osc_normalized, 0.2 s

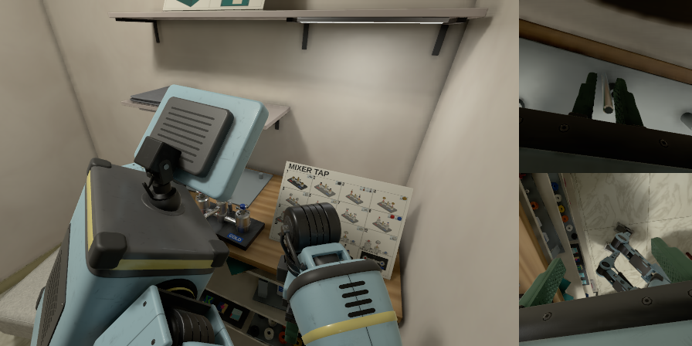R 299 -301 218, 0 0 -100, -77 -63 0, 110. L 608 595 72, 17 13 -98, 60 -80 -1, 23. Base. Camera 80 -499 687, 46 73 -51, 85 -52 1

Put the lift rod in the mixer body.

[0.000, 0.000, 0.000, 0.000, 0.000, 0.000, -1.00, 0.001, 0.002, -0.003, 0.000, 0.000, 0.000, 0.99, 0.000, 0.000, 0.000]
